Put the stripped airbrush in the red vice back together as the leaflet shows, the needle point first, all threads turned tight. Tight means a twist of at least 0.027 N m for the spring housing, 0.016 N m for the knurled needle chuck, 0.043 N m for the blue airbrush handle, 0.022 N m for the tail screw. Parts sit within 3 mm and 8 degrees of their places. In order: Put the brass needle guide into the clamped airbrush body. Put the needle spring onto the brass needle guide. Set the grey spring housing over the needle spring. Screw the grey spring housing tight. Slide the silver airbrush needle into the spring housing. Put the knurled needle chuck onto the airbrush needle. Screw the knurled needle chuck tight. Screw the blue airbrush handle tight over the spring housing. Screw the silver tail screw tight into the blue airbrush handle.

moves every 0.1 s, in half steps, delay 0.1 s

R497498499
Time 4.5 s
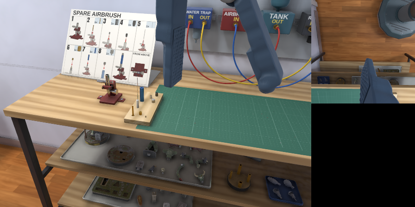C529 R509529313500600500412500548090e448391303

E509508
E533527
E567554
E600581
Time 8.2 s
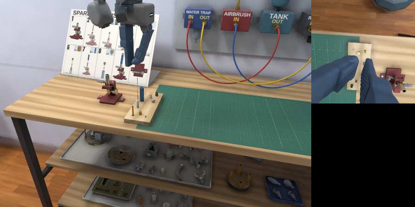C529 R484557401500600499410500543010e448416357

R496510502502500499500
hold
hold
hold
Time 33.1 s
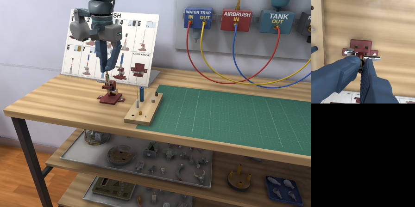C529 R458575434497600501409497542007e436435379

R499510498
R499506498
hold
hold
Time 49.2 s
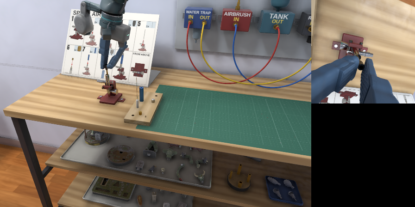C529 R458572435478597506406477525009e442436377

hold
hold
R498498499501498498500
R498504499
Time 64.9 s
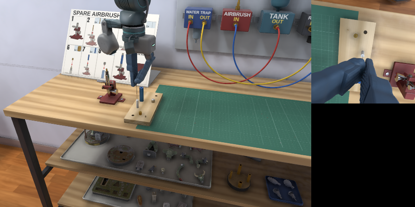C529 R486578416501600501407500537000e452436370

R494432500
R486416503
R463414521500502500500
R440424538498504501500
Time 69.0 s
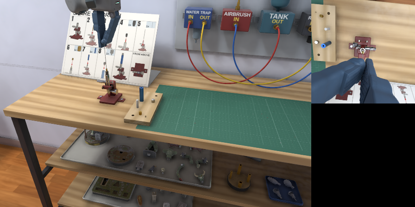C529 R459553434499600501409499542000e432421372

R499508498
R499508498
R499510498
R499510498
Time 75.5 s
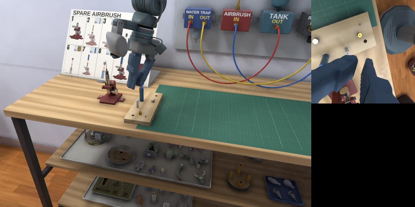C529 R484581411480596479434471431011e457450372

R521524479496466504500
R516524481495472504500
R514528485497480502500
R509528489497488499500
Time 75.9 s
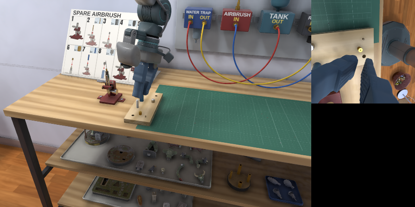C529 R488587408482594472450467420011e459458373

R505524492
R501516497
hold
hold
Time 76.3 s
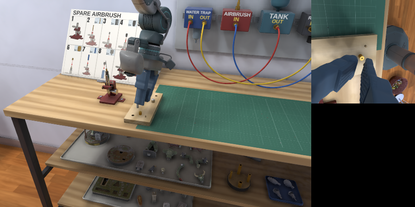C529 R489591407483594471452466419011e459461374

hold
hold
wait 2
R503482505
R508466514
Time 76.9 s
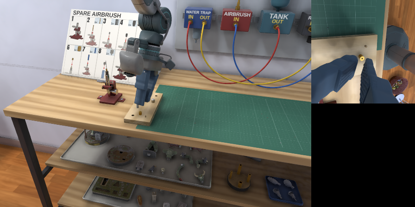C529 R489590407483594471452466419011e459461374

R517450532
R524444544
R525446545
R522456536
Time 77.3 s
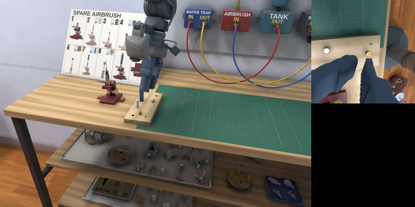C529 R494580416483594471452466419011e459461374

R516472526
R509484515
R502492508
hold
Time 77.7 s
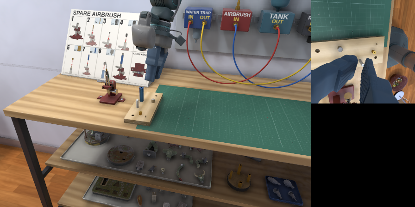C529 R497576420483594471452466419011e459464375

hold
hold
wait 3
R491502489
R485510479
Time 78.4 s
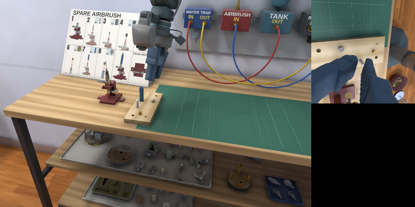C529 R496576419483594471452466419011e458463375

R477530462
R472548454
R469554453
R474546462
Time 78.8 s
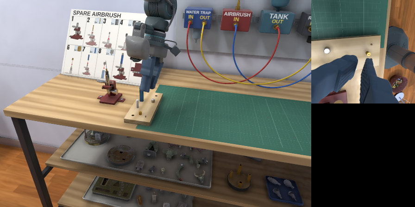C529 R491585411483594471452466419011e459460374

R482534474
R491522485
R496510493
hold
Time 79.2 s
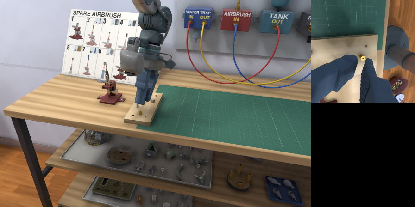C529 R489591407483594471452466419011e459462374

R497496499
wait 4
R503484505
R508472514
R517462532
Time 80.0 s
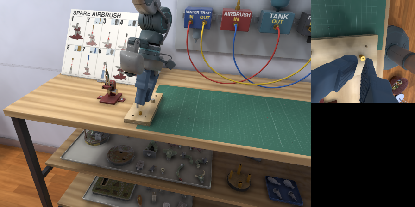C529 R490589408483594471452466419011e459461374

R523462542
R525464545
R521470539
R514482527
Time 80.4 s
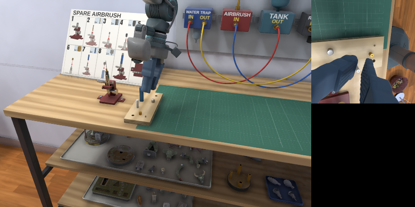C529 R495582417483594471452466419011e459466375

R509492515
hold
hold
hold
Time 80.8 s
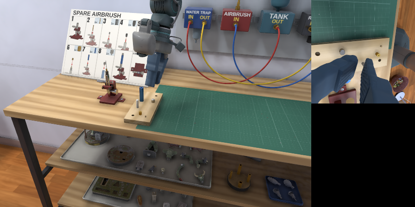C529 R497581420483594471452466419011e459469375

hold
hold
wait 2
R492498491
R485500479
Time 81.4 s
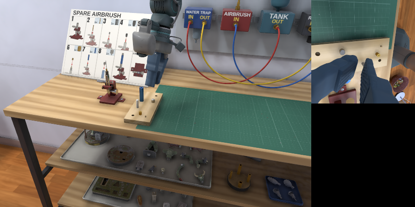C529 R497581420483594471452466419011e459468375

R475514463
R469532453
R469536453
R475532459
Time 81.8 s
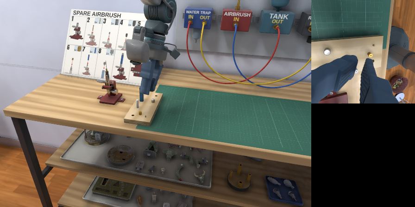C529 R491587411483594471452466419011e459462374

R483522473501500502500
R488516484
R494508494
hold
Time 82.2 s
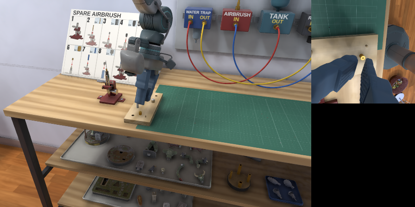C529 R489591407482594471452466419011e459462374

hold
hold
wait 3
R502484503
R508472514
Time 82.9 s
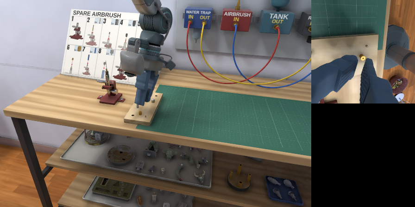C529 R489590408482594471452466419011e459461373

R519462531
R524462544
R525464546
R520470537
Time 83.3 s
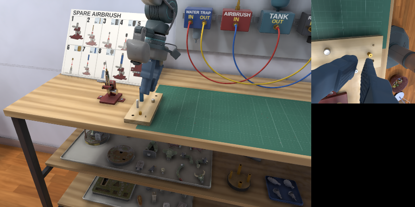C529 R494583416482594471452466419011e459464374

R513482525
R508492516
hold
R501498502
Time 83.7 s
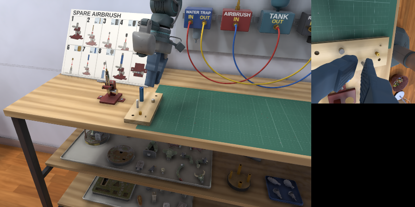C529 R497581420482594471452466419011e459469375

R499496498
hold
hold
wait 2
R491498489
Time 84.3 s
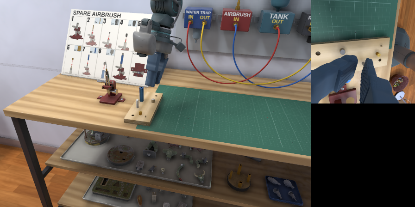C529 R497581420482594471452466419011e459469375

R485500479
R476514463
R471532452
R471536452
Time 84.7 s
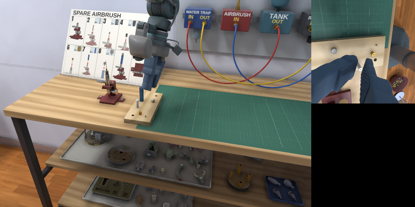C529 R493585414482594472452466419011e459463374

R473530460
R482522474
R491516485
R496508493
